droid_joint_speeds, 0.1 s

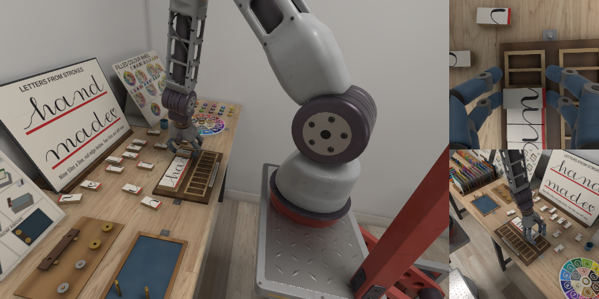R joints 25 41 131 -106 21 -101, 628 -274 52, 6 -41 -91, -100 -2 -6, 52, tips 18 -34 147, 18 34 147, -18 35 146, -18 -35 146. Torso joints 472. Base. Camera 399 419 521, 10 -84 -54, -98 -18 9

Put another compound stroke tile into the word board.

[0.01, 0.08, 0.00, -0.19, 0.02, 0.19, 0.59, 0.000, 0.000, 0.000, 0.000, 0.000, 0.000, 0.000, 0.000, 0.000, 0.000, 0.000, 0.000, 0.000, 0.000, 0.000, 0.00]
